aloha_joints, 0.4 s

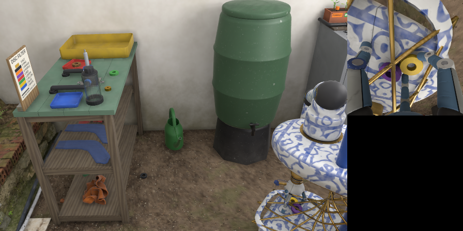R joints 69 114 5 109 6 -44 23, 123 -81 279, 0 0 -100, -14 -99 0, 89, tips 0 -82 147, 33 19 147, -33 19 147. Torso joints 400. Base. Camera -121 1164 1528, 53 -66 -53, -79 -61 -3
[1.203, 1.990, 0.082, 1.908, 0.104, -0.761, 0.395, 0.63, 0.000, -0.082, 0.147, 0.033, 0.019, 0.147, -0.033, 0.019, 0.147, 0.400, 0.000, 0.000, 0.000]

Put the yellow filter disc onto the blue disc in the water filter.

[1.196, 1.961, 0.089, 1.946, 0.113, -0.771, 0.395, 0.52, 0.000, -0.082, 0.147, 0.028, 0.018, 0.147, -0.027, 0.019, 0.145, 0.400, 0.000, 0.000, 0.000]
